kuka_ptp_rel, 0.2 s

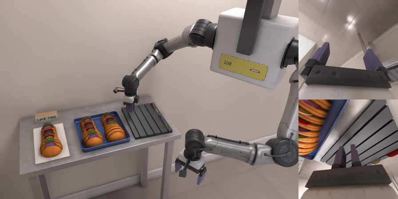R joints -41 52 16 108 52 -73 74, 222 -534 83, 0 0 -100, -93 -36 0, 17. L joints 36 10 -62 87 36 -97 60, 450 -3 106, 0 0 -100, 0 -100 0, 94. Torso joints 561. Camera 1164 311 917, -68 -51 -52, -62 78 4

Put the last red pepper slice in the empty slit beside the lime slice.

R: PTP_REL {A1 -7.23, A2 -7.03, A3 6.62, A4 3.82, A5 -2.66, A6 0.00, A7 8.89}
